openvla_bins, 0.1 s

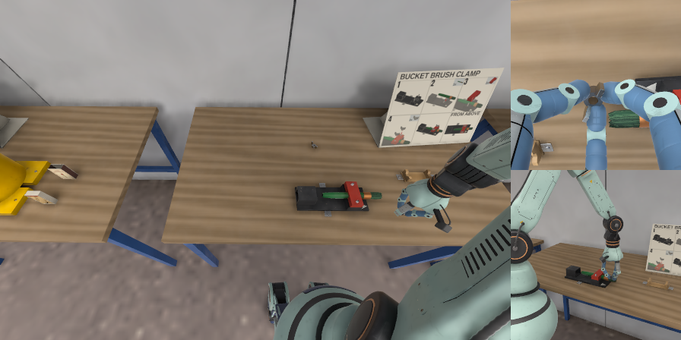R 466 127 633, 1 55 84, -82 -48 32, 11, tips 0 -15 146, 10 6 146, -12 8 146. Base. Camera 698, 0 -54 -84

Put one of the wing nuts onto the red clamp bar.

118 124 129 128 111 102 1 128 128 128 128 128 128 128 128 128 128 128 128
